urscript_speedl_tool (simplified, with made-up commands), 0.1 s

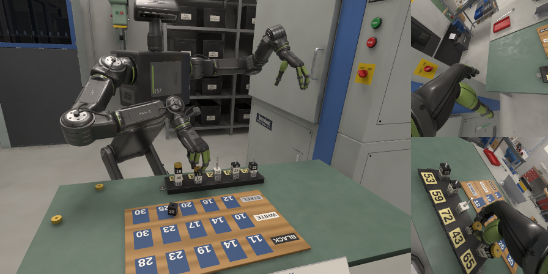R -14 399 789, 1 100 0, 76 -1 -65, 16, tips 11 31 123, 25 62 125, 5 63 125, -10 43 56, -22 42 51. L 354 144 1060, 0 100 0, -71 0 70, 96, tips 15 12 123, 21 -106 124, 4 -106 125, -13 -107 122, -28 -104 102. Base. Camera 480, 1 34 94, 100 -3 0

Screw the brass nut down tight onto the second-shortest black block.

right: speedl(in_tool([0.000, 0.000, 0.000, 0.00, -0.01, 0.60]), a=5)
right: rq_move(252)
right: set_thumb([0.000, 0.000, 0.000])
right: set_index([0.000, 0.000, 0.000])
right: set_middle([0.000, 0.000, 0.000])
right: set_ring([0.000, 0.000, 0.000])
right: set_little([0.000, 0.000, 0.000])
left: speedl(in_tool([0.001, 0.003, -0.002, 0.00, 0.00, 0.00]), a=5)
left: rq_move(0)
left: set_thumb([0.000, 0.000, 0.000])
left: set_index([0.000, 0.000, 0.000])
left: set_middle([0.000, 0.000, 0.000])
left: set_ring([0.000, 0.000, 0.000])
left: set_little([0.000, 0.000, 0.000])
set_base([0.000, 0.000, 0.00])
